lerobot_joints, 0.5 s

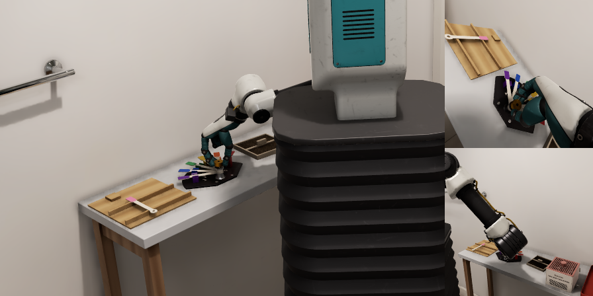R joints -28 38 109 10 -48 41, 321 -415 53, 0 1 -100, 95 -31 -1, 17, tips 15 30 124, 24 63 126, 6 61 125, -10 43 56, -22 42 51. Torso joints 445. Base. Camera 80 1389 840, 12 -92 -38, -99 -9 -9
{"j1.pos": -27.9, "j2.pos": 38.0, "j3.pos": 109.5, "j4.pos": 9.8, "j5.pos": -47.6, "j6.pos": 41.5, "grip.pos": 18, "thumb_x.pos": 14.5, "thumb_y.pos": 29.7, "thumb_z.pos": 124.2, "index_x.pos": 23.5, "index_y.pos": 62.7, "index_z.pos": 125.5, "middle_x.pos": 5.8, "middle_y.pos": 61.0, "middle_z.pos": 125.1, "ring_x.pos": -10.0, "ring_y.pos": 42.6, "ring_z.pos": 56.0, "little_x.pos": -21.8, "little_y.pos": 41.6, "little_z.pos": 50.7, "t1.pos": 445.4, "forward.pos": 0.0, "left.pos": 0.0, "turn_left.pos": 0.0}

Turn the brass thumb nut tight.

{"j1.pos": -9.6, "j2.pos": 15.2, "j3.pos": 100.4, "j4.pos": -22.1, "j5.pos": -86.6, "j6.pos": 84.8, "grip.pos": 3, "thumb_x.pos": 17.1, "thumb_y.pos": 42.3, "thumb_z.pos": 120.9, "index_x.pos": 22.3, "index_y.pos": 55.9, "index_z.pos": 123.7, "middle_x.pos": 6.2, "middle_y.pos": 53.1, "middle_z.pos": 122.1, "ring_x.pos": -10.4, "ring_y.pos": 42.0, "ring_z.pos": 56.7, "little_x.pos": -21.1, "little_y.pos": 40.8, "little_z.pos": 51.3, "t1.pos": 445.4, "forward.pos": 0.0, "left.pos": 0.0, "turn_left.pos": 0.0}
